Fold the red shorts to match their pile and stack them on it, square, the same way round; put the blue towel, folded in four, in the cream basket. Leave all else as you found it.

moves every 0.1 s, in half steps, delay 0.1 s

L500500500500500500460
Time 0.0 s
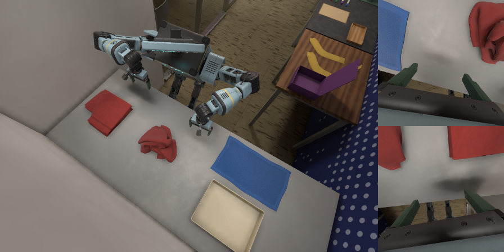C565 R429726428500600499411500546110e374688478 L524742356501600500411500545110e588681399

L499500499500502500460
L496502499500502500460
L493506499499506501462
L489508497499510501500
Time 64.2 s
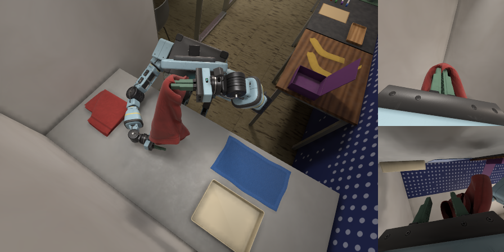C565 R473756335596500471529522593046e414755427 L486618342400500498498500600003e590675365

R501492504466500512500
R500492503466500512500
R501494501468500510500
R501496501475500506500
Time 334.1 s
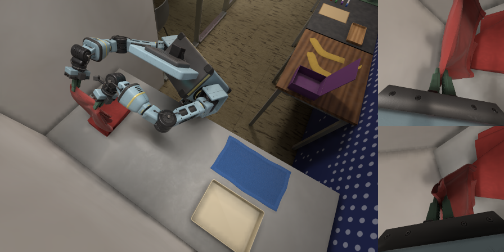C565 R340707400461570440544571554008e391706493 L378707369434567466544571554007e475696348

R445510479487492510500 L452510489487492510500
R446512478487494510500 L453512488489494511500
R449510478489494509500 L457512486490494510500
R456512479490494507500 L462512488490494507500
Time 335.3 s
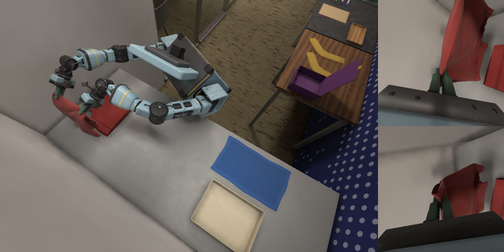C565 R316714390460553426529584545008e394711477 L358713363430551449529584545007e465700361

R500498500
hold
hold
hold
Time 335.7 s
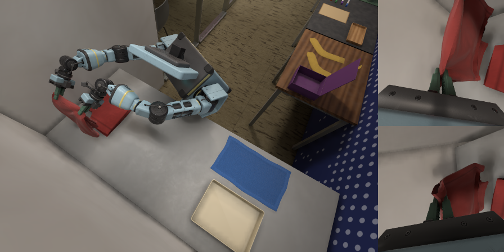C565 R316713390460553425529585545008e394711477 L358713363430551449529585545007e465700361

hold
hold
hold
hold
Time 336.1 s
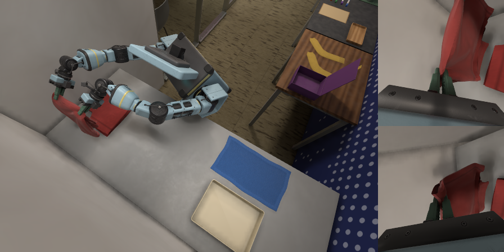C565 R316713390460553425529585545008e394711477 L358713363430551449529584545007e465700361

hold
hold
hold
hold
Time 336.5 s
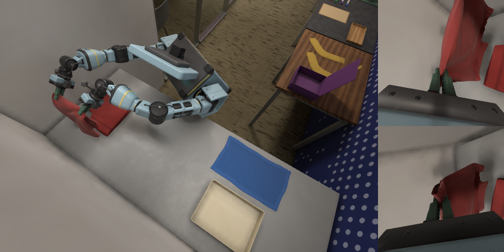C565 R316713390460553425529585545008e394711477 L358713363430551449529584545007e465700361

hold
hold
R499502499497500500500 L500502497
R497504497 L499506496499498501500
R494512494497500503500 L496512493496498501500
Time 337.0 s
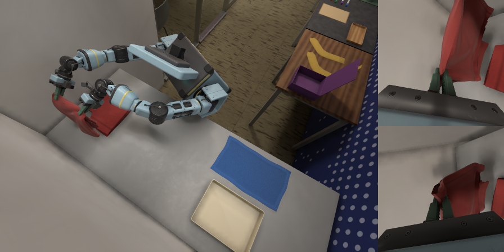C565 R316714390460553425529585544008e394711477 L358714363430551449529585545007e465700361

R493516490496500504500 L494516492494500503500
R493526490493500504500 L494524492493500504500
R496530490493498504500 L496528490492500506500
R497538497 L499536496496500504500
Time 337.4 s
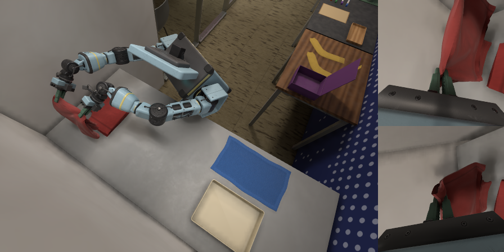C565 R315718388459549423527587542008e393714477 L356718361430547447527587542007e465703360

R501538501 L503540503
R507542510501500499500 L507540510504500499500
R510542518504500496500 L510542515507500496500
R513542521507500496500 L512540520507500496500
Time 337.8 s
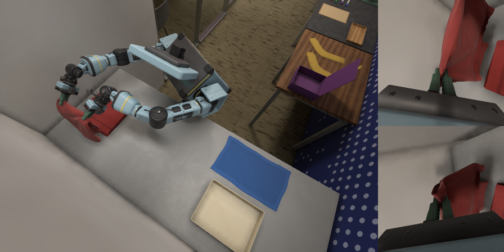C565 R316727388460550423527587542008e392721481 L357727362430548447527586542007e465707358

R514542522508500494500 L514542522507500496500
R514540522508500494500 L516540521508500494500e499510496
R516538524508500494500 L516538524510500493500e499508499
R519534527508500494500 L519534527510500493500e499506499
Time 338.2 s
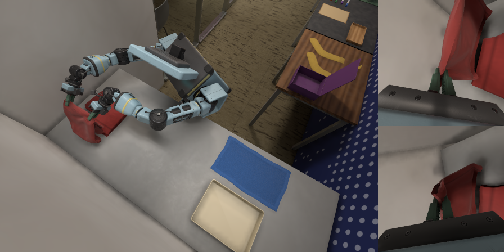C565 R319736393462556427531583547008e390725487 L360736366432554450531583547007e465711357

R519528529508500494500 L519530529508500494500
R520530531511500494500 L520528531508500494500
R522522532510500496500 L522522532508500494500
R523518534508500494500 L522518532508500494500
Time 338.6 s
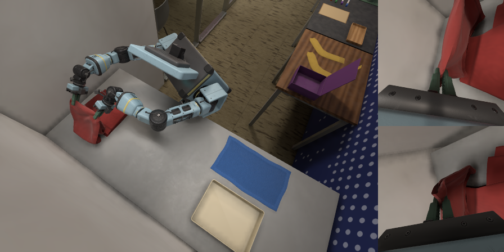C565 R323742400464563431534578553008e389727494 L364742373434560454534578553007e465712356

R522516532507500493500 L522516532508500494500
R517512528507498496500 L517512528507500496500
R514508522506498497500 L514508522506500497500
R510504515 L510504515504500499500
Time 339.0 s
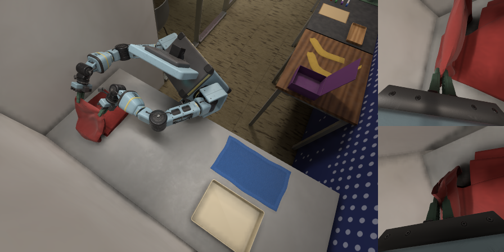C565 R327745406466568434536574557008e389728502 L368745379436565458537574557007e464714356

R506502508501500499500 L507502510
R503500503501500499500 L504500504501500499500
hold
R500500500
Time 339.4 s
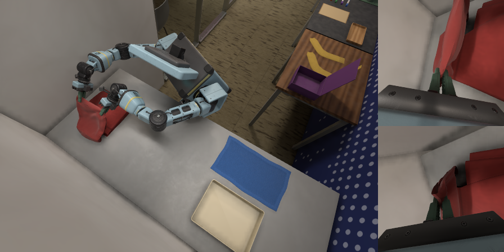C565 R328746408467569435537572558008e389728504 L370746381437566459538572558007e464714356

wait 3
L500500500
hold
hold
R501500504501500499500 L501500504
R506500508 L506500508503500500500
R510498515504500499500 L510500515504500499500
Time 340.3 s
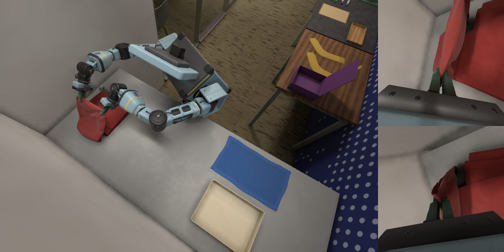C565 R328746408468569435538572558008e389728504 L370746381437566459538572558007e464714357

R514500522 L514500520504498499500
R519500529507500498500 L519500529506500497500
R520502534508502497500 L520500534506500497500
R522500532506502497500 L522500535507500496500
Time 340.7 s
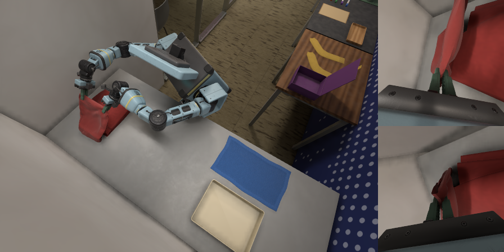C565 R331746413468572438539569561008e389728508 L373746387438568461539569561007e464714357

R522502535506502497500 L522502535507500496500e496492510
R522502535507500496500 L522500532506500497500
R522500532508500497500 L522500532506500497500
R522506532508500497500 L522506532507500496500
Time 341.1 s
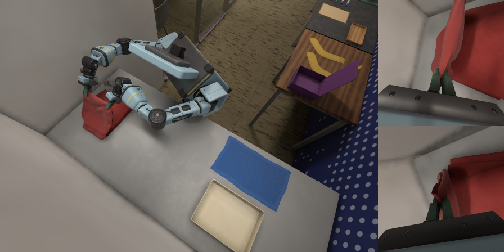C565 R336746421469575442541565563008e390727515 L377746394440571464540566564007e463713359

R520504531507500496500 L519506532507500496500
R519510532507500496500 L522510532507500496500
R520514531508500497500 L522514532508500494500
R522518532510502496500 L520518531508500494500
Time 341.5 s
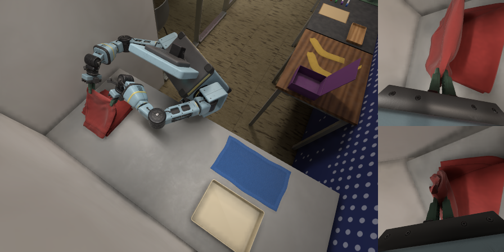C565 R340748427471579446543561567008e391726521 L382748401442575467542561567007e463714360

R519518529507502496500 L517518528507500496500
R514516525506500497500 L516516524506500497500
R512512520506500497500 L513512518
R509508511 L509508511503500497500
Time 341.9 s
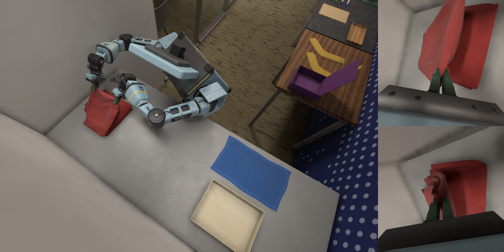C565 R344752433472582450544557569008e392727526 L385752406445578471544557570007e462717361

R506506506 L506506506
hold
hold
hold
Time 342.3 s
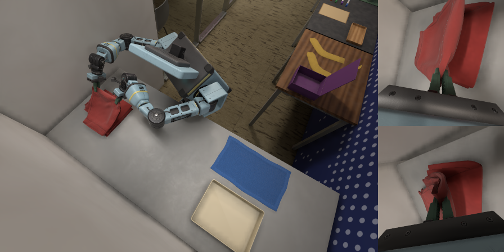C565 R345753434473583451545556570008e393727527 L386753407445579472544556570007e461718362

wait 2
R501502504501500499500 L503500503
R504504507 L504504507503500500500
R510510513504500499500 L510512513504500499500
R513516515506500497500 L514516517506500497500
R514520517506500497500 L516520518506502497500e499506499
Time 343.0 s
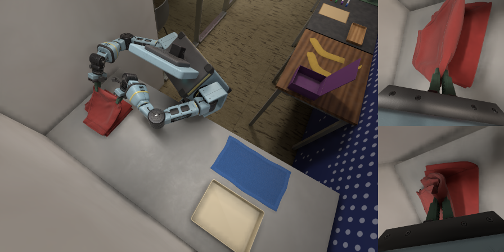C565 R346754436474584453545554571008e393728528 L387754409446580473545554571007e461719362

R514522517506500497500e504500516 L516522518506502497500
R514524517506500497500 L513524515506500497500
R511522514506500497500 L510522515506500497500
R511530514506500494500 L509528514506500494500
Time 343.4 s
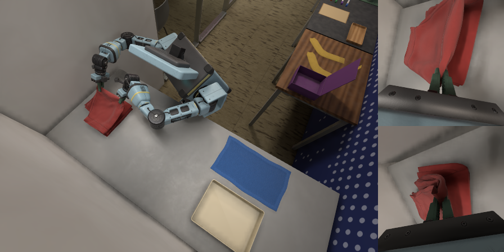C565 R349759439475586456546551573008e394728531 L390759413447582476546551573007e461720362

R507528513506500494500 L509528511506500494500
R506528511506500497500 L509528511506500497500
R506526508506500497500 L507526510506500497500
R504520507 L503520506
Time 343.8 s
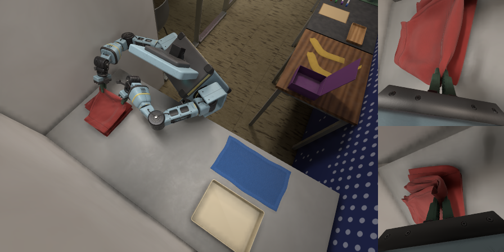C565 R351765442478588459548547574008e394730533 L392765415450584479548547575007e461724362

R503512503503500497500 L500512503
R501506501 L501506501
hold
hold
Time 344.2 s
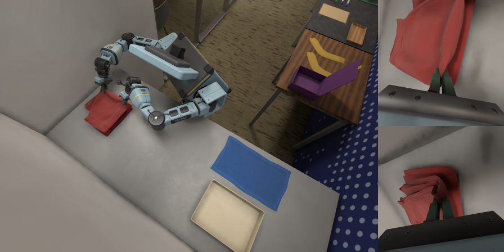C565 R351768442479589460548545575008e395731533 L392767416450585480548546575007e461726362

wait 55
R503502503497500503500 L503502503500500500500
R507502504496500504500 L507504504497500503500
R509504506494500503500 L510504507494500503500
R510502504494500503500 L509504506494500503500
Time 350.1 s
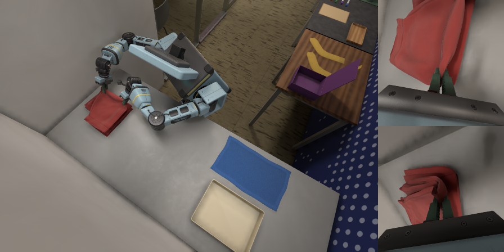C565 R352768443477588459548547574008e395731535 L393768416450584479547547574007e461727362

L506502503
R503500500499500501500
hold
hold
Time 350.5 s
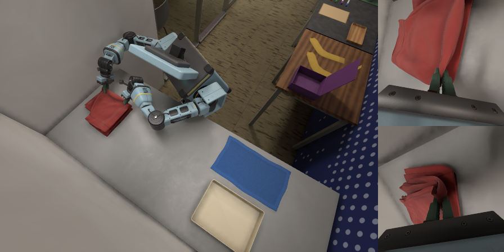C565 R353768443476586456547550573008e396731537 L394768417448582477547550573007e461726363

R499500501500500500514 L501500501500500500515
hold
hold
hold
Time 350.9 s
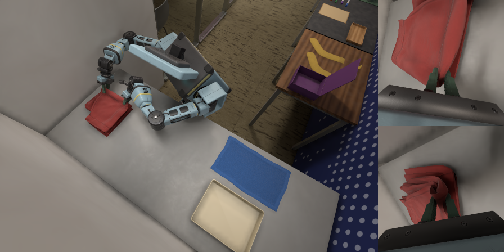C565 R353768443475586456547550573022e397731537 L394768417448582477547550573022e461726363

R501500499500500500515 L499500499500500500516
hold
L500500500
hold
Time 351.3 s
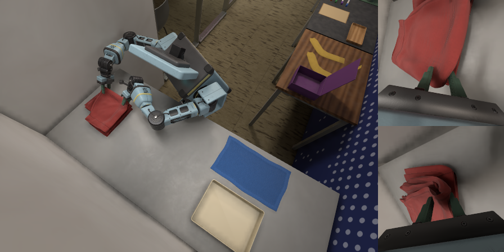C565 R353768443475586456547550573037e396731537 L394768417448582477547550573038e461726363

hold
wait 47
R499500501500500500503 L500500500500500500503
R500496503 L501496501
R503490506 L504488504500500500497
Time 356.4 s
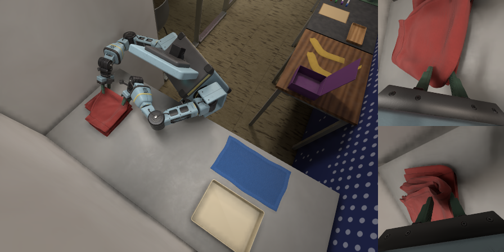C565 R353768443475586456547550573040e397731537 L394768417448582477547550573041e461726363

R506478511 L511478508
R507466515 L516468510
R509454517 L520458508
R510448515 L521450507
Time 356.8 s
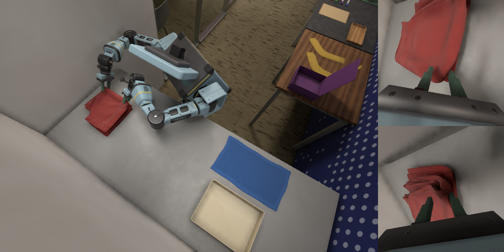C565 R354763446475586456547550573040e397730539 L397763419448582477547550573038e460724364

R507444510501500499500 L520446500501502499500
R504444501503502494500 L518444493503504494503e507466487
R503444494501504493500 L515444484503504494500
R503446491503504494500e490472479 L514446480503504494500
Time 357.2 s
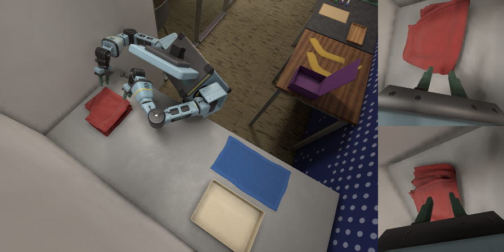C565 R355751448477587457548549573040e397726539 L401751418450584479549548573041e461719362

R503448489504504493500 L512448476503504494500e515466476
R501448484504504493500 L510448470503504494500e519448474
R500450480501504493500e491484477 L505448463503504494500e522454471
R498448476501504493500 L502448458503504494500e521472473
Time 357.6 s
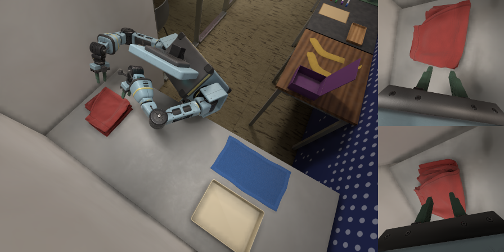C565 R356739445480589459553545572040e395721533 L403740412452586482553545572041e464710357

R498452470504504493500 L501452450503506494500e521484470
R497450463503504494500 L498452445503504494500e524478470
R495458459503504494500 L496456438503504494500
R492462459503504494500 L494458438503504494500
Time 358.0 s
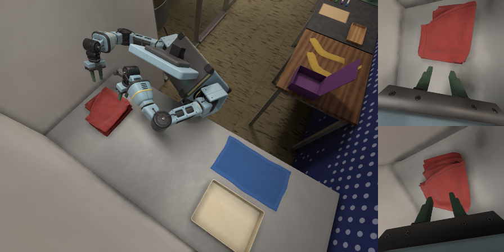C565 R356729438484591461557541571040e392715524 L403729401455588486557541571041e469705351

R492468462501502496500 L491466444501504496500
R494476466500502497500 L492474453501502496500
R495484476500502497500 L495482468
R496490484 L497490480
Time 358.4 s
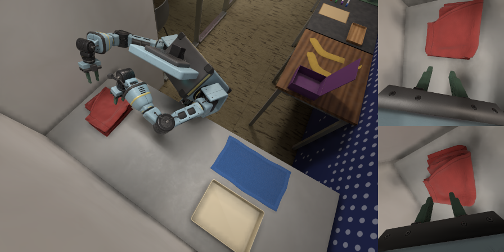C565 R354723430486592462560538570040e390710513 L402722390458590488560537571041e474703346

R498496493 L497496492500502500500
hold
L500500500500500500500
hold
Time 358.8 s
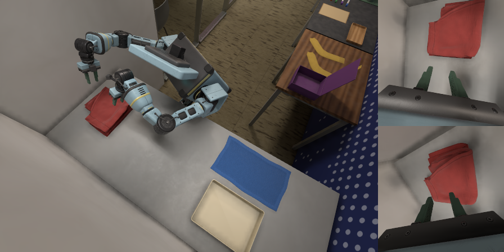C565 R354722429487592462560538570040e390709510 L401721388458590489561537570041e474702345

R500500500500500500510 L500500500500500500509
R504502499500502500500 L503502497
R511504497501504499500 L506502491500502500500
R523506497501506499500 L511506483500506497500
